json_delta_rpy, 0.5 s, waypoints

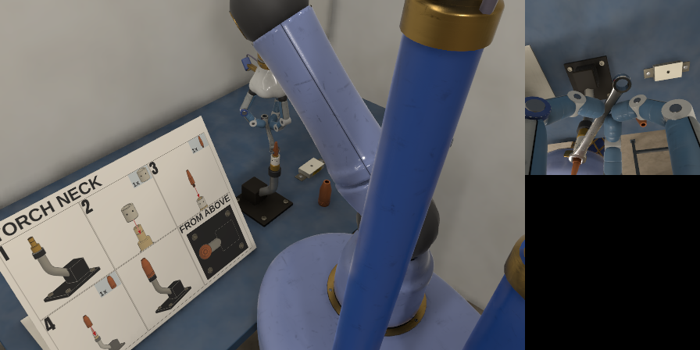R 492 -30 1023, -3 0 -100, -36 -93 1, 6, tips 0 -18 132, 7 4 133, -6 4 133. Base. Camera -265 391 1619, 67 -36 -65, -46 -89 2

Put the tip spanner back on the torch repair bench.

{"arm": {"position": {"x": 13.0, "y": 8.8, "z": 0.2}, "rotation": {"roll": 0.0, "pitch": 0.3, "yaw": 4.4}, "grip": 0.00, "thumb": {"thumb_x": 0.0, "thumb_y": 4.0, "thumb_z": -1.6}, "index": {"index_x": -4.1, "index_y": -2.2, "index_z": -3.4}, "middle": {"middle_x": 3.7, "middle_y": -2.6, "middle_z": -3.4}}, "base": {"forward": 0.0, "left": -0.1, "turn_left": 0.0}}
